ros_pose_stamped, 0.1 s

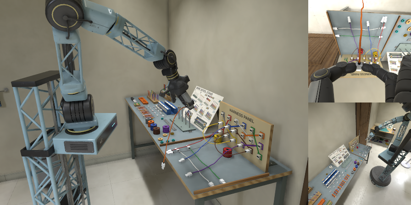R 590 109 360, 40 23 -89, -41 91 5, 11, tips 0 -20 156, 30 121 160, 0 15 160, -30 126 156. Base. Camera 555 -997 719, -12 95 -29, 99 11 -4
pose: {position: {x: 0.5902, y: 0.1091, z: 0.3603}, orientation: {x: -0.195, y: 0.952, z: 0.075, w: 0.225}}
gripper: {position: 0.0113}
thumb: {thumb_x: 0.0000, thumb_y: -0.0200, thumb_z: 0.1564}
index: {index_x: 0.0303, index_y: 0.1213, index_z: 0.1600}
middle: {middle_x: 0.0000, middle_y: 0.0146, middle_z: 0.1597}
ring: {ring_x: -0.0303, ring_y: 0.1258, ring_z: 0.1560}
base: {forward: 0.0000, left: 0.0000, turn_left: 0.000}

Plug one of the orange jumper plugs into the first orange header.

pose: {position: {x: 0.6150, y: 0.1216, z: 0.3372}, orientation: {x: -0.194, y: 0.952, z: 0.077, w: 0.225}}
gripper: {position: 0.0000}
thumb: {thumb_x: 0.0000, thumb_y: -0.0095, thumb_z: 0.1510}
index: {index_x: 0.0303, index_y: 0.1259, index_z: 0.1554}
middle: {middle_x: 0.0000, middle_y: -0.0041, middle_z: 0.1486}
ring: {ring_x: -0.0303, ring_y: 0.1269, ring_z: 0.1552}
